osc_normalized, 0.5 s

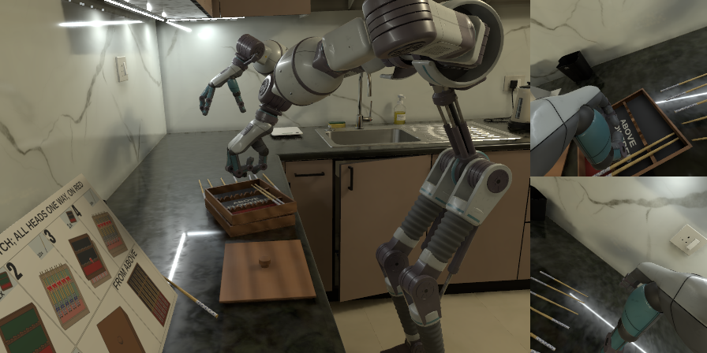R 677 -332 1068, 0 0 -100, 100 0 0, 119, tips 21 -14 152, 30 130 154, 6 130 154. L 650 128 930, -16 -14 -98, -96 -20 18, 3, tips 24 -41 133, 27 -75 135, 9 -54 92. Base. Camera 814 1361 1284, -16 -95 -28, -98 18 -4

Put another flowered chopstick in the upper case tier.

[0.000, 0.000, 0.000, 0.000, 0.000, 0.000, -1.00, 0.000, 0.000, 0.000, 0.000, 0.000, 0.000, 0.000, 0.000, 0.000, 0.384, -0.548, -0.094, 0.120, -0.126, -0.131, 0.95, 0.000, 0.000, 0.000, 0.000, 0.000, 0.000, 0.000, 0.000, 0.000, 0.000, 0.000, 0.000]
